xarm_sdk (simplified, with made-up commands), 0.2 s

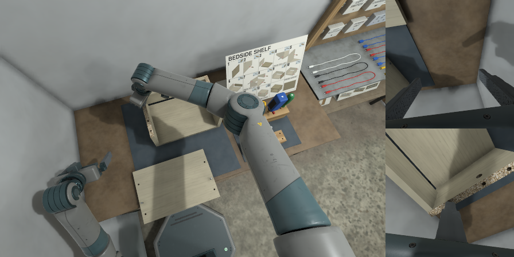R 764 3 1031, 21 21 -96, -71 71 0, 0. L 569 257 1039, 58 0 -82, 0 100 0, 128. Base. Camera 302 -80 1810, 33 -11 -94, -31 -95 0
right.set_servo_cartesian([764.0, 3.1, 1031.1, -179.8, 17.2, -134.8])
right.set_gripper_position(0)
left.set_servo_cartesian([568.8, 256.6, 1038.8, -179.7, 35.2, -179.8])
left.set_gripper_position(849)
base.move(0.0, 0.0, 0.0)

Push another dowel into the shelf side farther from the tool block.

right.set_servo_cartesian([765.2, 3.4, 1008.1, -180.0, 16.6, -134.9])
left.set_servo_cartesian([571.7, 257.2, 1037.6, -179.7, 35.0, -179.8])
base.move(0.2, 0.3, 0.0)
